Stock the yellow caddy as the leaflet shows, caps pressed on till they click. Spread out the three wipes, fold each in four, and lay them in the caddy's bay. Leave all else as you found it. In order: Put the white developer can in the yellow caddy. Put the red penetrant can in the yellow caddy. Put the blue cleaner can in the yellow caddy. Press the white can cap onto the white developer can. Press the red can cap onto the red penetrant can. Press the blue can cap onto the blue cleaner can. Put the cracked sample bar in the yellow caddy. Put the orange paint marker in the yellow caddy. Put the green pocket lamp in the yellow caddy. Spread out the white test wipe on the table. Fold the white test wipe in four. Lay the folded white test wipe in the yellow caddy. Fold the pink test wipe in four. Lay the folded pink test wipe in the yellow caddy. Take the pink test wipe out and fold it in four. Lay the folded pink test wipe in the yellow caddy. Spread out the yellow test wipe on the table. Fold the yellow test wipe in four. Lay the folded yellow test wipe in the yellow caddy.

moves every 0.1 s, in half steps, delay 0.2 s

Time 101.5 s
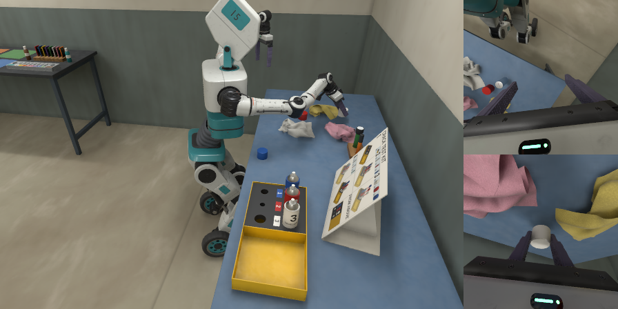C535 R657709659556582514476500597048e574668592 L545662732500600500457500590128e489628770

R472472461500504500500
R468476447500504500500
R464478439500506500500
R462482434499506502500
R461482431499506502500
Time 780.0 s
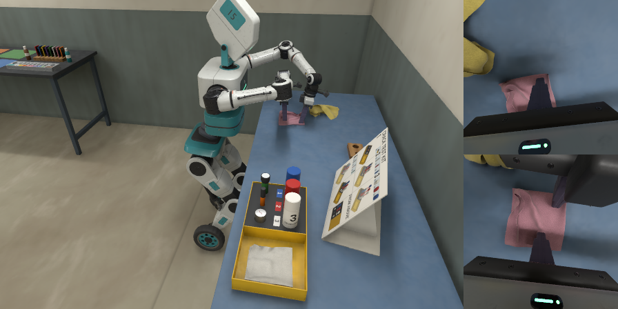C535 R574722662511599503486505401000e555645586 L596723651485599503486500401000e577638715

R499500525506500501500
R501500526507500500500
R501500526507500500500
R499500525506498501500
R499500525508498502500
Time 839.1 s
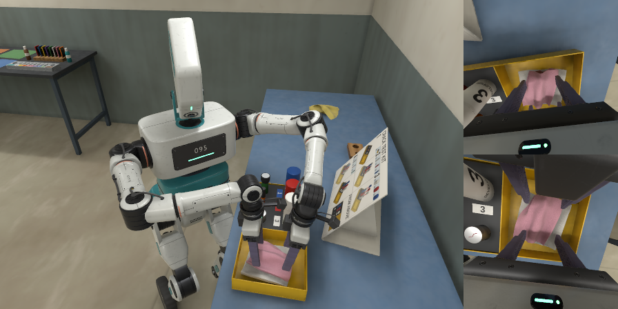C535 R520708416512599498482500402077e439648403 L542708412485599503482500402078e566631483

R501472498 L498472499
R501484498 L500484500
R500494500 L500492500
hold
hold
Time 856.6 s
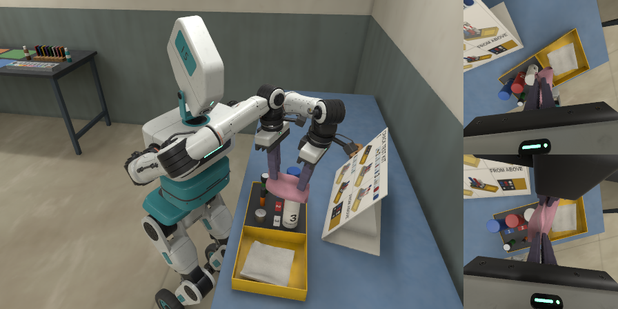C535 R537659453510599494449500414004e476613413 L557659441486599508449500414006e537619503

L499500502 B500500582
R501500503500498500500 L501500503 B500500582
B500500582
B500500582
B500500581
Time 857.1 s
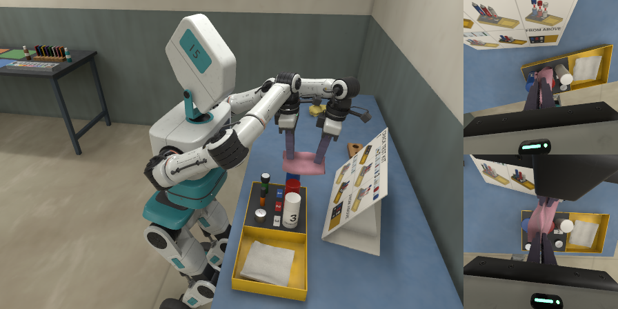C535 R552659482512599497479500402004e507613425 L574659477485599503478500403006e537619529

B500500578
B500500576
B500500573
B500500569
B500500564
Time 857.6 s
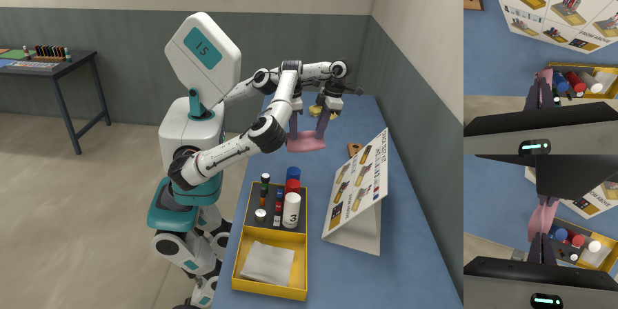C535 R557659513512599501509500400004e530613445 L580659515484599499508500400006e529619554

L499500497 B500500560
R499500497 B500500554
B500500548
B500500542
B500500536
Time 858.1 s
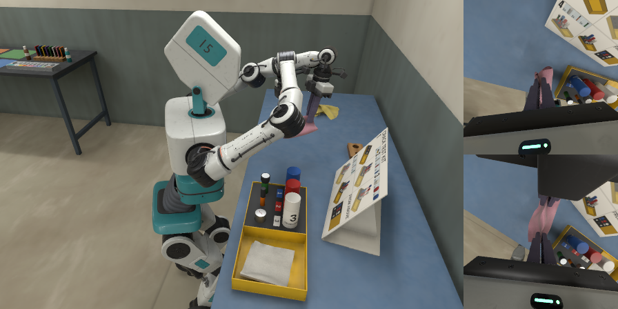C535 R555659536511599504532500405004e544613463 L576659543485599495531500405006e518619569

B500500529
R501500498 B500500521
R501500498500502500500 L501500498 B500500514
R501500498 B500500507
L499500497
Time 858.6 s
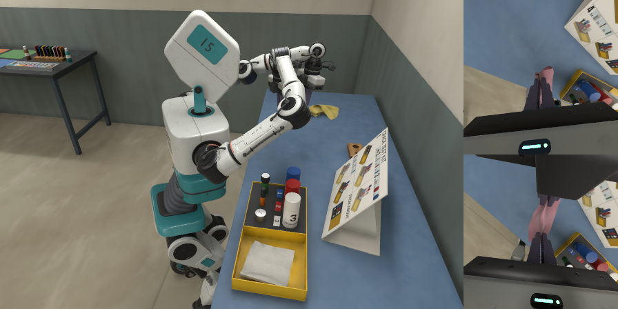C535 R552659548511599505542500409004e548613473 L572659557486599493542500409006e513619575

hold
hold
hold
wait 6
R496524502 L498524503
R492550507 L493550508
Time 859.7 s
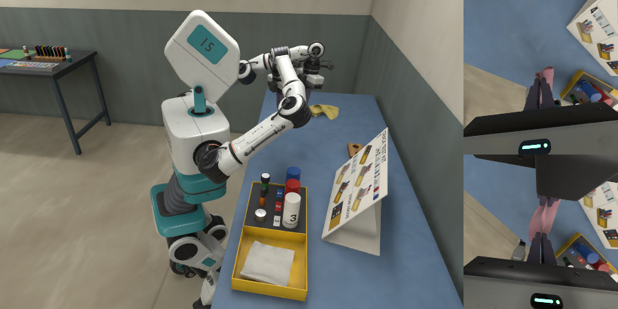C535 R551659548511599505542500409004e549613473 L572659558486599493542500409006e512619574

R491564511 L489564510
R489568510 L488568509
R488574509 L488572509
R487576511 L488576512
R488576512e511524509 L488576512
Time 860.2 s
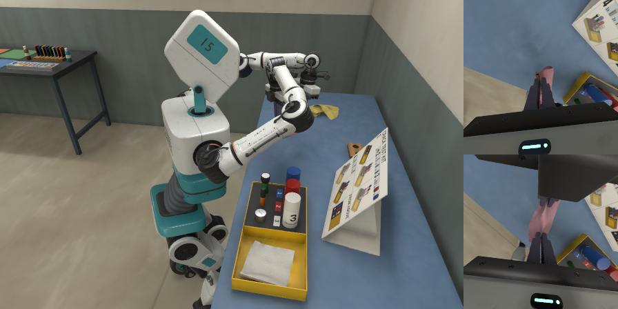C535 R549674550511599505542500409004e553620474 L569674560486599494542500409006e508616590

R489574510 L489572510
R490566508 L492564507
R493558505 L494558506e502510513
R496552502 L497552505
R499546502 L499546502
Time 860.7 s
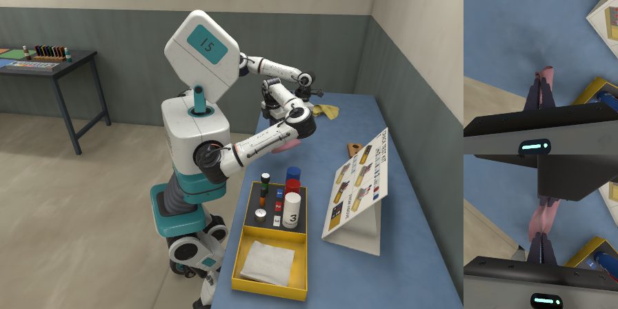C535 R546694553511599505542500409004e556627477 L566693562486599493542500409006e508619598

R500544500 L500544500
R500542500 L500544500
R501540498 L501540498
R499538497 L501536498
R501528494 L503528495
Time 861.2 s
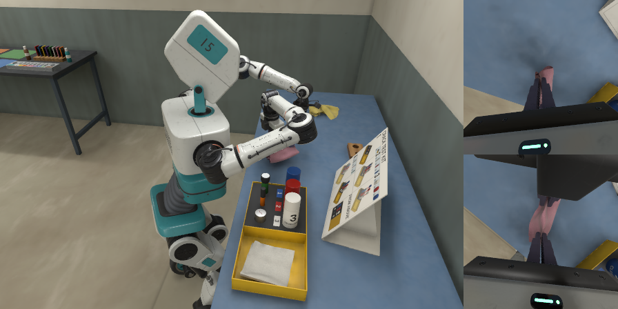C535 R546706553511599505542500409004e558633477 L566706563486599493542500409006e510623599

R505516491 L503518490
R506510490 L505512487
R505510487 L507510488
R505512487 L507510488
R505512487 L505510487
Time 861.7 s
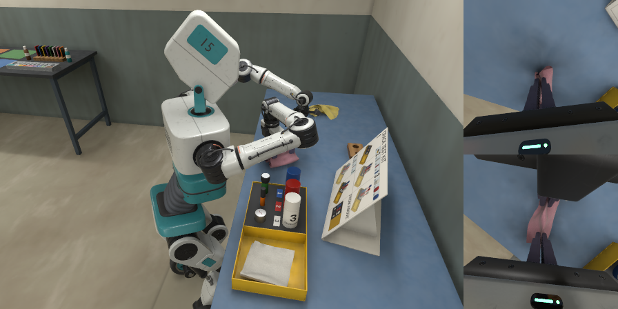C535 R547712551511599505542500409004e559635475 L567712560486599493542500409006e512626597

R505512487 L504512489
R505512491 L503512490
R501512498e500498500 L501512498
R497512505 L499512506
R495512509 L497512510
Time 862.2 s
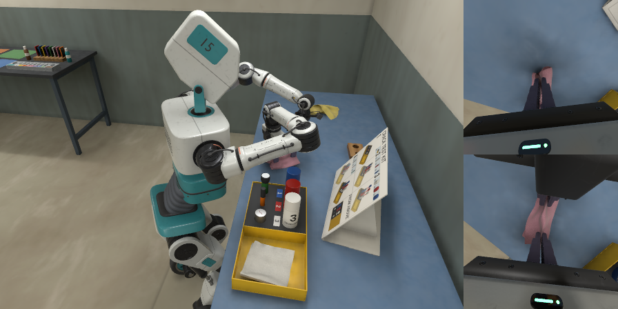C535 R548716548511599505542500409004e560637473 L569715557486599493542500409006e514628595

R497512510 L495514509
R498514508 L496514507
R497514505 L497514505
R498512503 L498512503
R500510500 L499510502
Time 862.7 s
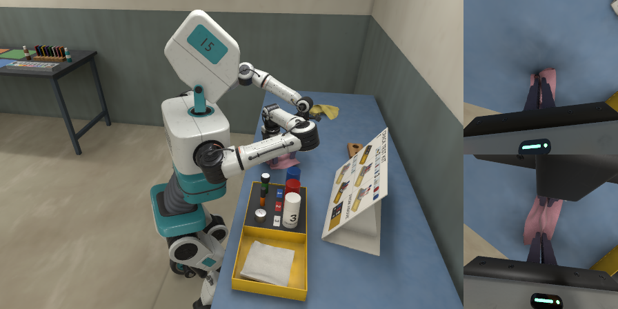C535 R547719550511599505542500409004e560638476 L568719559486599493542500409006e514629597

R500506500 L502506501
hold
L501502498500502500500
hold
hold
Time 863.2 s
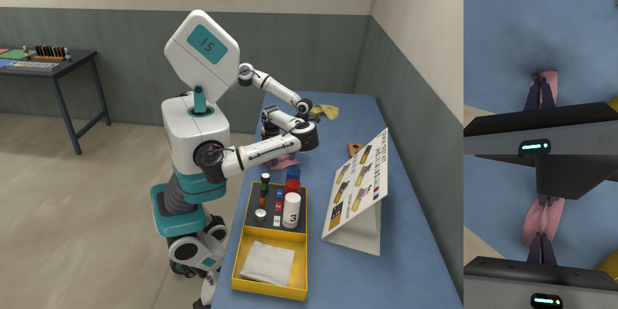C535 R547721550511599505542500409004e560639476 L567721560486599494542500409006e514630597

hold
R500502500500500500509 L500500500500500500508
hold
L500502500
hold
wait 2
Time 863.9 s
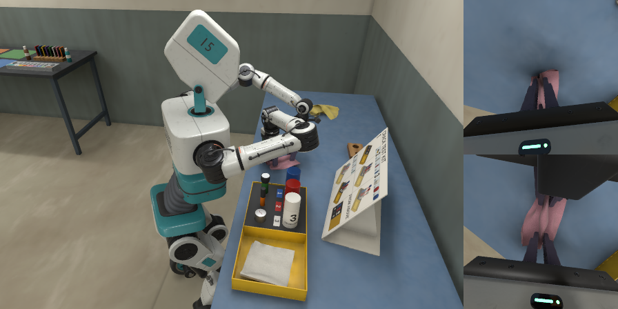C535 R547721550511599505542500409013e560639476 L567721560485599494541500409014e514630597

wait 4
R500502500 L500502500
R500504500 L500504500
R500506500 L500506500
R500506500 L500506500
R500506500 L500506500
R500506500 L500508500
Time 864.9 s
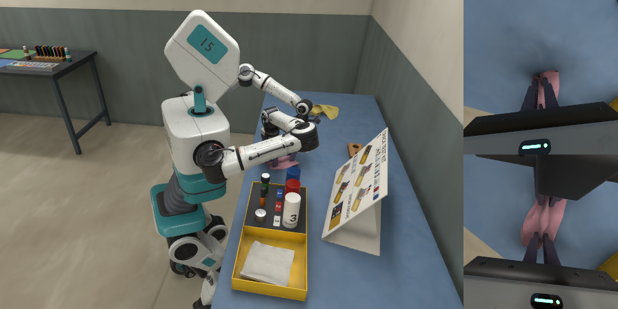C535 R547722550511599505542500409013e560639476 L567722560486599494541500409014e514631597

R500506500
L500504500
hold
hold
R500504500500500500507 L500504500500500500508
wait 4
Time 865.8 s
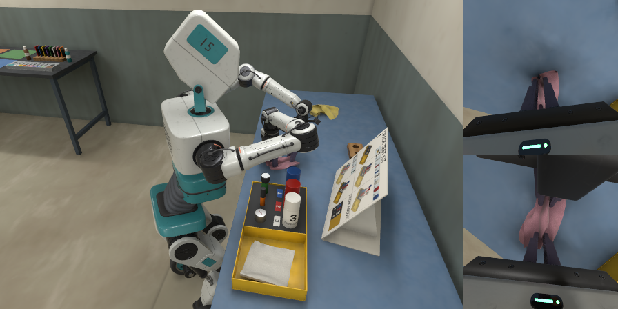C535 R547722550511599505542500409017e560639476 L568722560486599494541500409014e514631597

hold
R501506498500500500507 L500504500500500500508
hold
hold
hold
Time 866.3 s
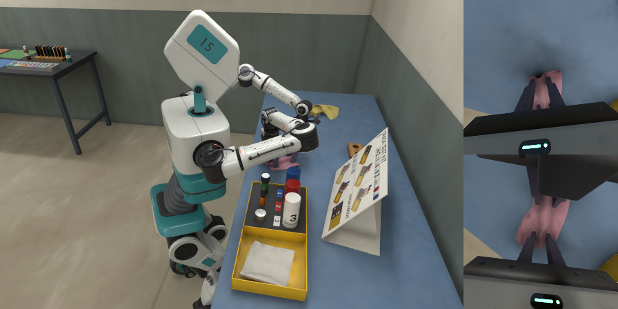C535 R547722551512599505542500409027e560639476 L568722560486599494541500409030e514631597

R501506498499500502507 L499504502499500502508
hold
hold
hold
R501506498500500500507 L500506500500500500508
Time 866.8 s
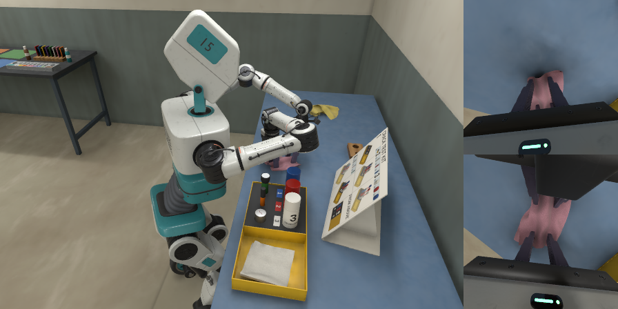C535 R547722551511599505542500409033e560640476 L568722560486599493541500409038e514631597

hold
hold
hold
R501506498500500500507 L500504500500500500509
hold
hold
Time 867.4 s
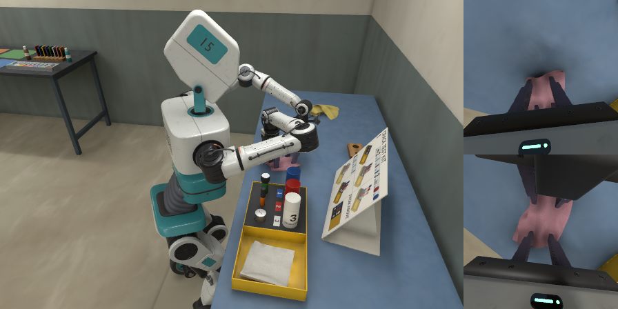C535 R547722550511599505542500409047e560640476 L568722560486599493541500409054e514631598

hold
R500506500500500500507 L500506500500500500508
hold
hold
hold
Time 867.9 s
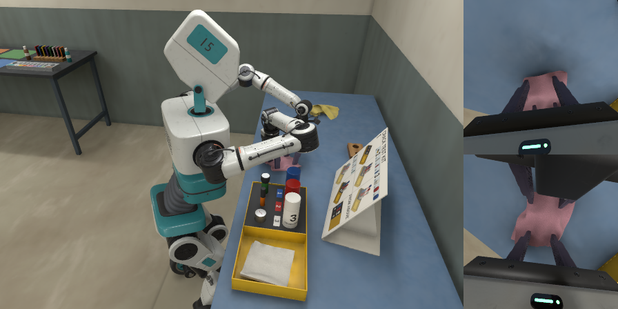C535 R547723550512599505542500409053e560640476 L568722560486599494541500409062e514631597

R500506500499500502507 L499506502499500502509
hold
hold
hold
R500506500500500500507 L500506500502500501508
hold
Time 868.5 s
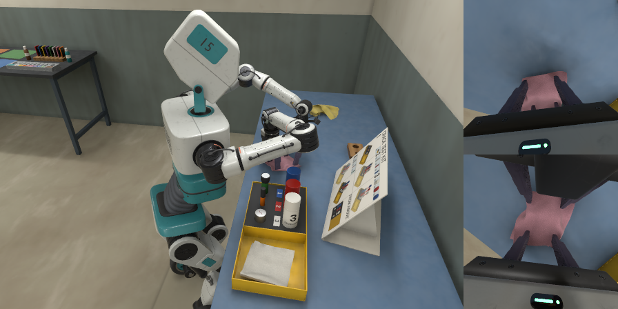C535 R547723550511599505542500409060e560640476 L568722560486599493541500409070e514631598

hold
hold
R500504500498500499507 L499506502498500499509
hold
hold
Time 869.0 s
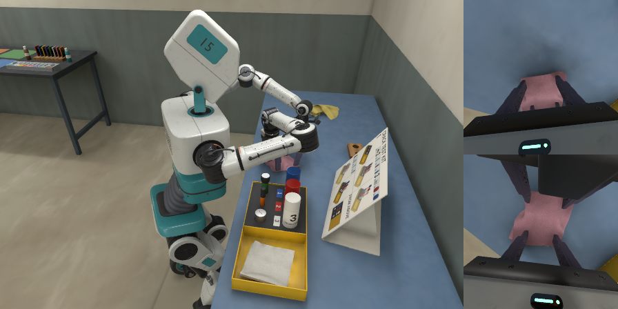C535 R547723550511599505542500409073e560640476 L568723560486599494541500409086e514631597

hold
R500506500499500502507 L499506502499500502508
hold
hold
hold
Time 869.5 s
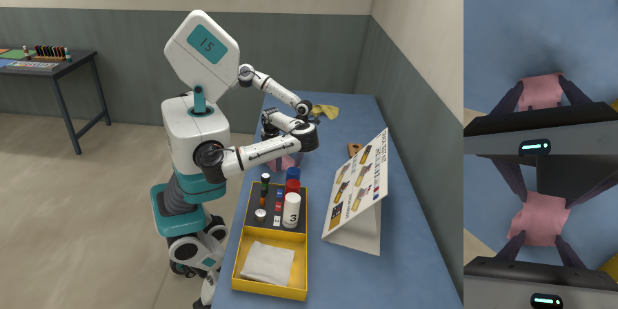C535 R547723550511599505542500409080e560640476 L568723560486599494541500409094e515631597

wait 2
R501502498 L499504502
R501500498 L499500502
R502494501 L498494499
R500486500 L498486499
R500478500 L500478500
R500474500 L500474500
R500468500 L500468500
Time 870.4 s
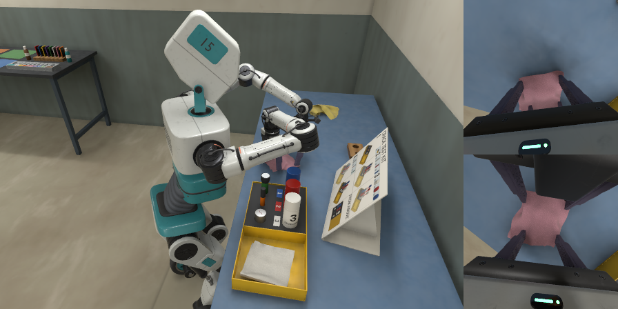C535 R547720550511599505542500409080e560638476 L567720560486599493541500409095e514630598

R502464501 L500464500
R500464500 L502464501
R500466500 L500466500
R500476500 L500476500
R500486500 L500486500
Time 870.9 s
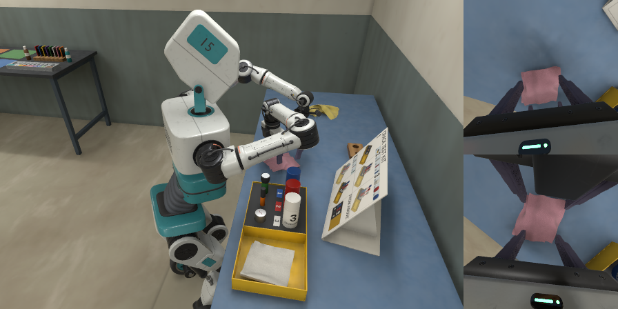C535 R547710550511599505542500409080e559634475 L567710560486599493541500409095e512626598

hold
hold
hold
R501504498500504500478 L501504494500502500464
R503508495500508500500 L504508489500506500500
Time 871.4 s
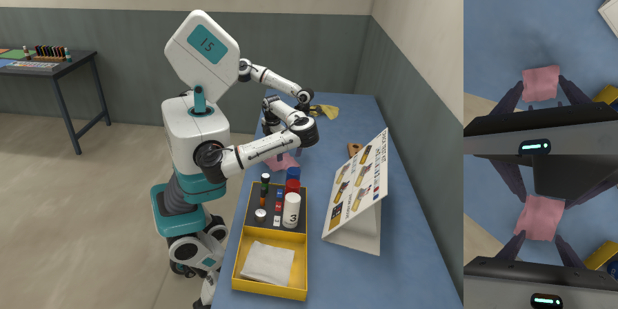C535 R547709550511599505542500409080e558633475 L567709560486599493541500409095e512625598

R506512490500512500500 L508512479500512500500
R506516485500514500500 L511516474500516500500
R507518483501516498500 L512520472500516500500
R507520483500516500500 L511520474501516498500
R504522489500512500500 L508522479501512498500
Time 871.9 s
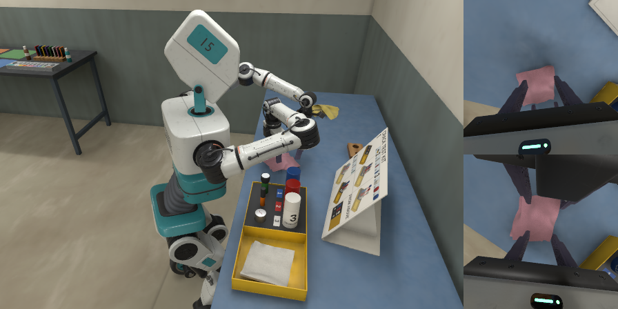C535 R549712547512599504531500405058e559634473 L570712554485599495531500405059e515629592

R504524493500508500500 L505524487500508500500
R502524497e501506503 L503524495
R500520500e500502504 L501520498
R500512500 L500512500
R500508500 L500508500
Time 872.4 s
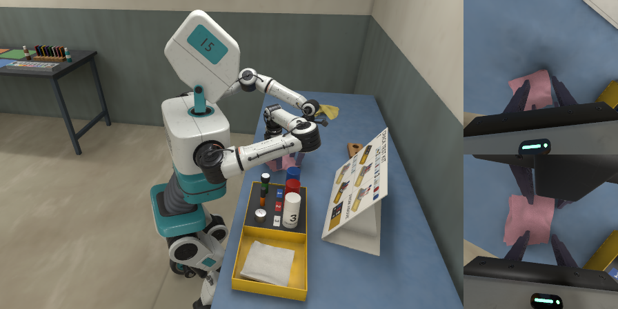C535 R549718546512599503525500403058e560636472 L571718551484599496524500403059e517633589

hold
hold
hold
R500502500 L500502500
R500504500 L500504500
R500508500 L500508500
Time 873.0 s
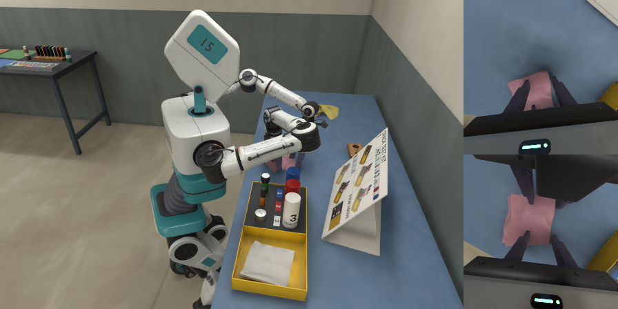C535 R549719546512599503525500403058e560637472 L571719551485599496524500403059e518634589

R500510500503500499500 L500510500503500499500
R499512497 L501512498
R499512497503500499500 L499512497503500499500
R500510500 L500512500
R501510498 L500510500
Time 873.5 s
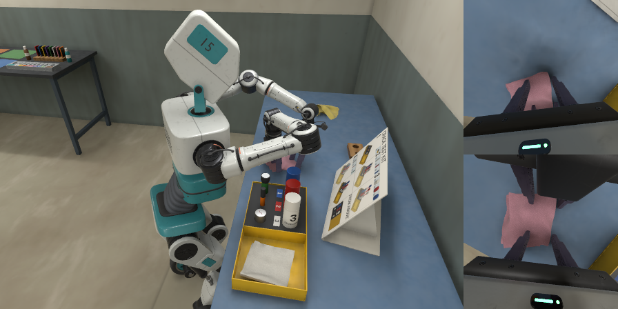C535 R549722545512599505525501403058e560638472 L571722551485599498524502403059e518635588

R501508498
R501506498500500500500 L501506498
L502506501500500500500
hold
hold
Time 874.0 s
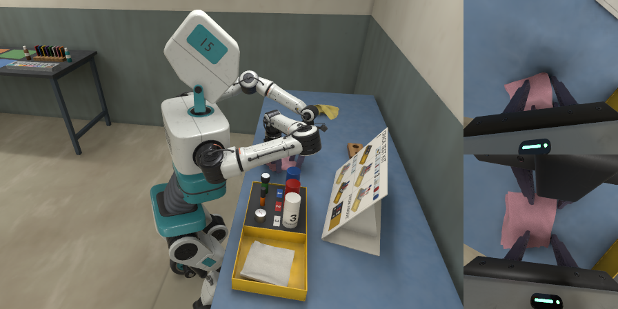C535 R549723545512599506525503403058e561639471 L571723551485599499525502403059e518635587

hold
R501506498500500500493 L501504498500500500493
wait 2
L500504500
R501506498496500500492 L500504500498502499491
hold
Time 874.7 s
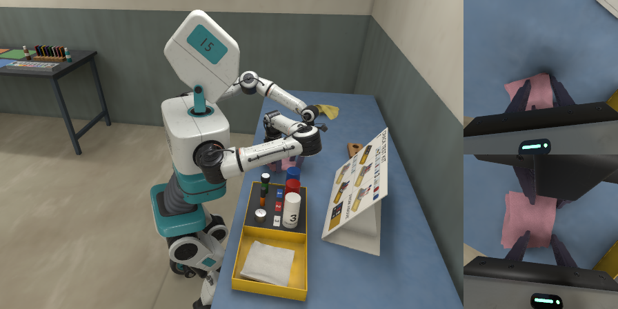C535 R549723545512599507525504403051e561639470 L571723551485599499525503403052e518636587

hold
R502506497498500499494 L501506498500500500494
hold
hold
R501506498497500501492 L501506498497500501493
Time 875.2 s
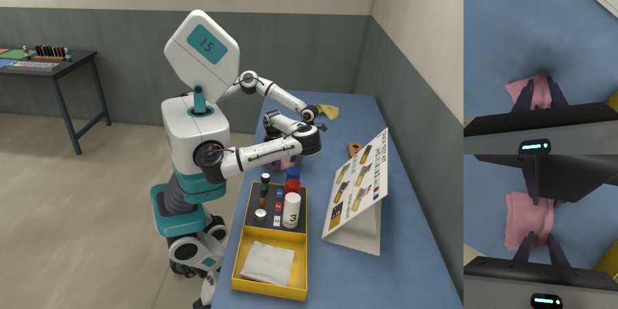C535 R549723546512599506525503403038e561639471 L571723551485599499524503403037e518635587

hold
hold
R499508497500500500493 L499506497500500500493
hold
hold
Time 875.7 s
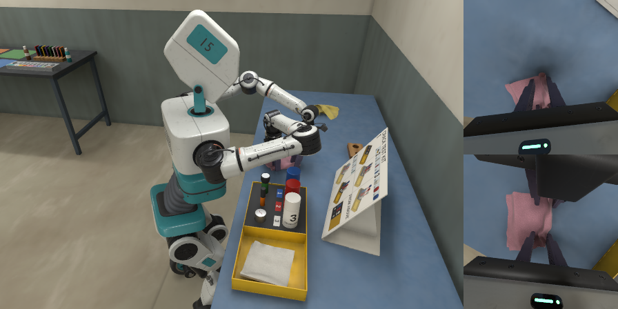C535 R549723546512599506525503403025e561639471 L571723551485599499524503403025e518636587

R501508498497500501493 L500506500498500499493
hold
hold
R501508498498500499492 L501506498500500500492
hold
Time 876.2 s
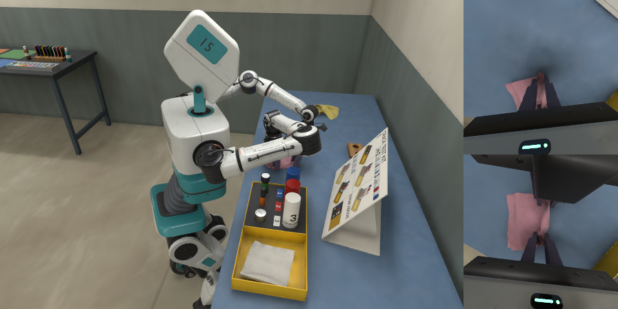C535 R549723546512599506524503403019e561639471 L571723551486599499525502403019e518635587

L502508501
R499508497497500501494 L502508501499500502495
hold
R501510498
L501508503
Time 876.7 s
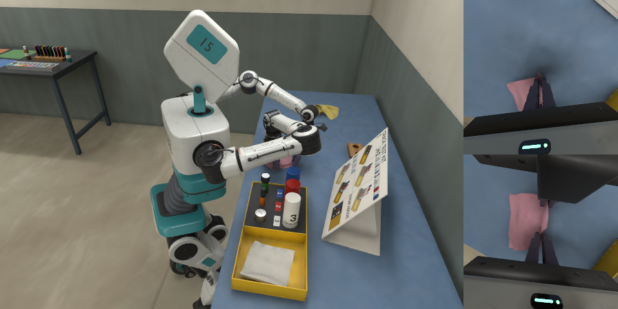C535 R549722545512599506524503403007e561639471 L571723550485599499525502403007e518636587

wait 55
R500508500 L501506503
R500506500 L501504503
R500502500 L500500504
R499496502 L500494504
R498492503 L500488504500500500495
R498488503 L501486503
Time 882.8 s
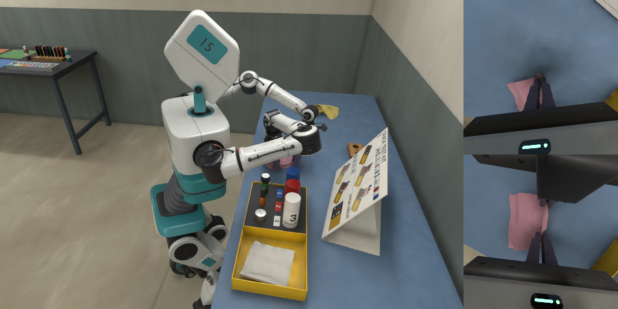C535 R550722545512599505524502403006e560638471 L571722551485599499525502403006e518635588

R498484503500500500495 L498484503
R498480503 L498480503
R497478505 L497478505498500499500
R497476505497500501500 L497476505
R498474508 L497474505497500501500
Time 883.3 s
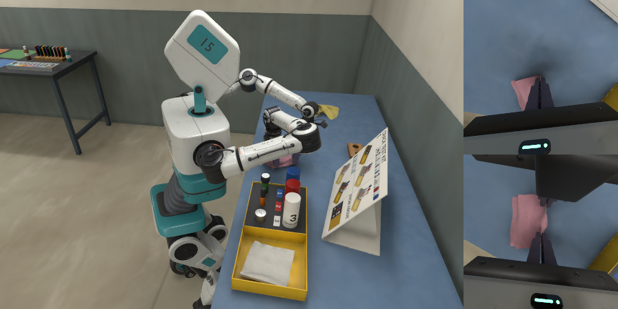C535 R549718546512599505524502403004e560636472 L570718552485599499525502403003e517632589

R496474507 L497474505
R497474505498498499500 L498474508
R499472506 L498472508499500502500
R499470506499498502500 L497468510499498502500
R496466507499496502500 L497466510500494500500
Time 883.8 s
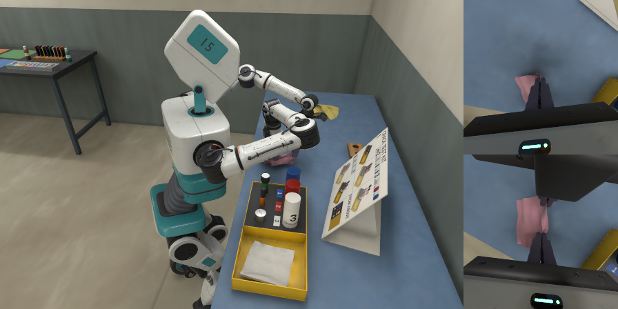C535 R548710548512599504525500403003e558633474 L570710554485599497525501403003e515629591

R496462507500492500500 L496462511500492500500
R497460505500490500500 L495458513500492500500
R497458505500490500500 L496458511500492500500
R499460506500492500500 L496460511500492500500
R499464506500492500500e490478501 L496464511500492500500
